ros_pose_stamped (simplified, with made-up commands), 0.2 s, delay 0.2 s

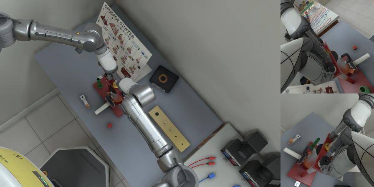R 584 14 261, 0 -1 -100, 20 98 -1, 11, tips 15 32 134, 16 71 136, 7 48 70, -11 45 62. L 607 144 260, 1 1 -100, 19 98 1, 21, tips 15 -31 134, 26 -69 135, 7 -69 135, -11 -45 61. Base. Camera 324 -216 1340, 27 15 -95, 65 -76 7
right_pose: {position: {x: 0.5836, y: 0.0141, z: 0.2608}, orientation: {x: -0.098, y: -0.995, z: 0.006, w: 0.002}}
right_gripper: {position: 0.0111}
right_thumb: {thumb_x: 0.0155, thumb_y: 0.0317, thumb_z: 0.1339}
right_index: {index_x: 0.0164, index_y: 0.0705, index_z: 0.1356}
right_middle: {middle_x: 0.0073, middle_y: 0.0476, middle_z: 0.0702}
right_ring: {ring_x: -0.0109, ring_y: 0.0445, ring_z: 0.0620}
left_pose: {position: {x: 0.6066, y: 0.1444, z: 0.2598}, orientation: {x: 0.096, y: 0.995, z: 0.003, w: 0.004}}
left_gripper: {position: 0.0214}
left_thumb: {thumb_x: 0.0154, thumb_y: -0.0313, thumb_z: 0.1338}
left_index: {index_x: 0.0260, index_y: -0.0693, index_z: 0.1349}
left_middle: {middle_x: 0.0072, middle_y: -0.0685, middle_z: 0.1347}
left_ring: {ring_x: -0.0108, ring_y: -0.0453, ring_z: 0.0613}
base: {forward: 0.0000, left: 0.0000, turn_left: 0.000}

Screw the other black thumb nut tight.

right_pose: {position: {x: 0.5834, y: 0.0145, z: 0.2607}, orientation: {x: -0.507, y: -0.862, z: 0.001, w: 0.002}}
right_gripper: {position: 0.0000}
right_thumb: {thumb_x: 0.0168, thumb_y: 0.0512, thumb_z: 0.1276}
right_index: {index_x: 0.0198, index_y: 0.0486, index_z: 0.1279}
right_middle: {middle_x: 0.0072, middle_y: 0.0481, middle_z: 0.0681}
right_ring: {ring_x: -0.0109, ring_y: 0.0468, ring_z: 0.0604}
left_pose: {position: {x: 0.6057, y: 0.1433, z: 0.2601}, orientation: {x: 0.500, y: 0.866, z: 0.001, w: -0.001}}
left_gripper: {position: 0.0070}
left_thumb: {thumb_x: 0.0164, thumb_y: -0.0504, thumb_z: 0.1277}
left_index: {index_x: 0.0243, index_y: -0.0602, index_z: 0.1320}
left_middle: {middle_x: 0.0067, middle_y: -0.0594, middle_z: 0.1309}
left_ring: {ring_x: -0.0107, ring_y: -0.0458, ring_z: 0.0602}
base: {forward: 0.0002, left: 0.0000, turn_left: 0.000}
